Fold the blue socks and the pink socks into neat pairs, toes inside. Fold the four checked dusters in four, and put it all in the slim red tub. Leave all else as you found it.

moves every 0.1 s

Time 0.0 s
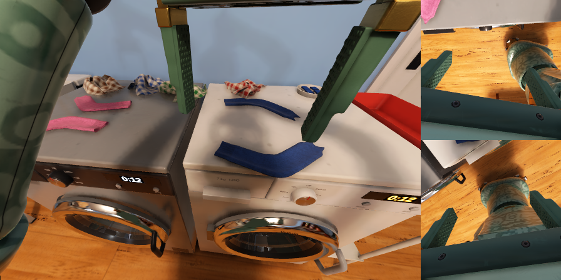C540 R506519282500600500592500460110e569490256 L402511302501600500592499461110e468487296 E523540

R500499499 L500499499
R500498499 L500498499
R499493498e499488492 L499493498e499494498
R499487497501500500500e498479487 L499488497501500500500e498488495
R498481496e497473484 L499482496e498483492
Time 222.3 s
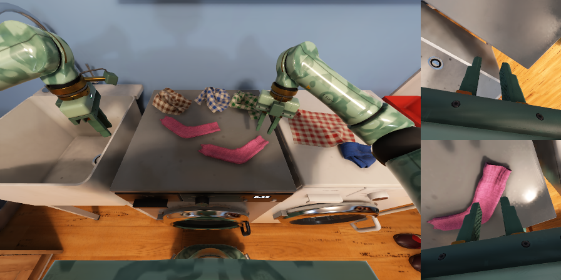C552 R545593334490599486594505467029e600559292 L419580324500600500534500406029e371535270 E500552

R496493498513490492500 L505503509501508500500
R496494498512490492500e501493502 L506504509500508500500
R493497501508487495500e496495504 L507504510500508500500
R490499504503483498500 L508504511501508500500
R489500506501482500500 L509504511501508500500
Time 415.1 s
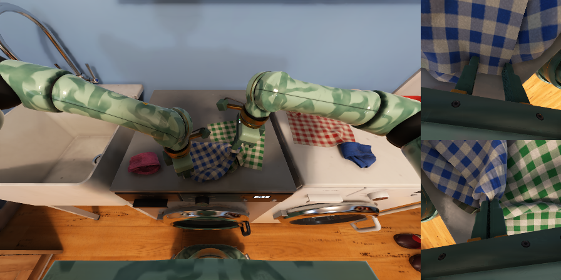C551 R519597320480598503513500599002e598547297 L477610306499600502535502406036e410527303 E500552

L500505499502500501500
L500505499502500500500
hold
hold
hold
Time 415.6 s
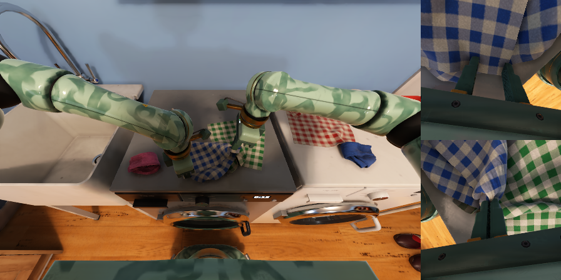C551 R519597320481598503513500599002e598547297 L477610306499600505535505407036e411527303 E500552

L500505499500500501490
L499505499501500501490
L499505499502500502490
L499504500503500502490
L499504501504500502491
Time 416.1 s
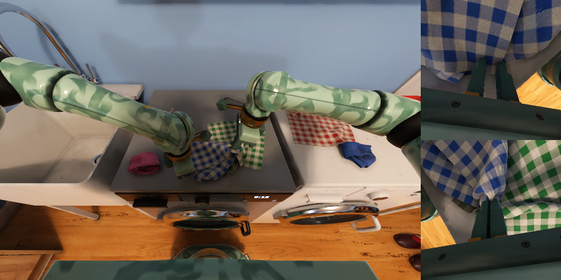C551 R519597320480598503513500599002e598547297 L477610305497600508535508407009e412526303 E500552

L499504501504500502492
L499504501504500502500
L499504501504500502495
hold
L499503500
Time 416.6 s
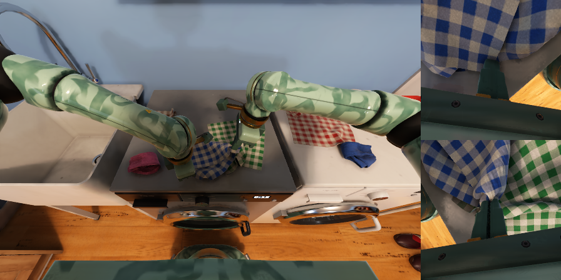C551 R519597320480598503513500599002e598547297 L477610306495599513535514407000e414525304 E500552

L499503500501500501500
hold
hold
L499498500
L499493501499500500519
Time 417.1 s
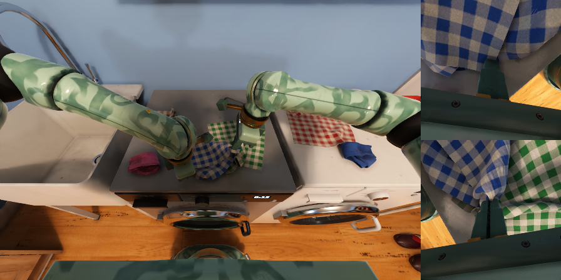C551 R519597320480598503513500599002e598547296 L477609305495599514535515407000e415524304 E500552

L499492504497502499500
L499494508495504498539
L499497509493505498500
L499498509493505498500
L500499506496503498500
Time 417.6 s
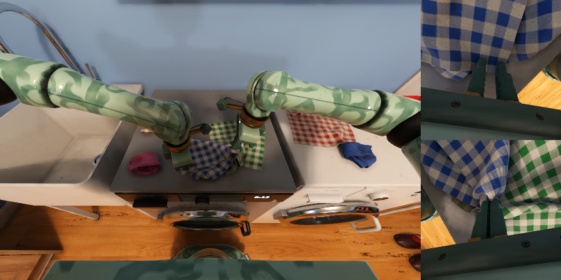C552 R519597320480598503513500599002e598547296 L476607309498600504528504404031e411525302 E500552

hold
hold
hold
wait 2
L498503499
L496507499
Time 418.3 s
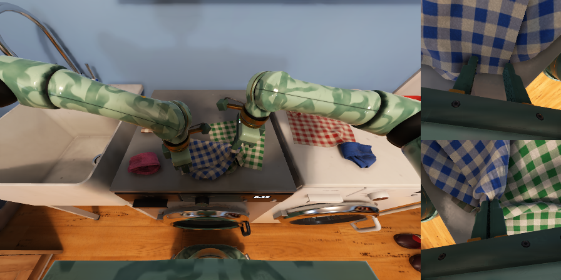C552 R519597320480598503513500599002e598547296 L476608310499600504528504404039e410526302 E500552

L496508499
L498506499
L500506499
L500506499
hold
L500506499
hold
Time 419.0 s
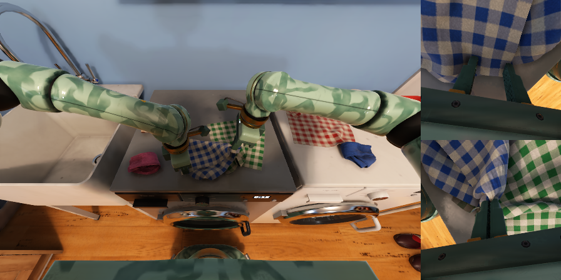C551 R519597320481598503513500599002e598547297 L475610310499600505528505404039e409528302 E500552

hold
L500506499499500500493
hold
hold
hold
L499507499499500500494
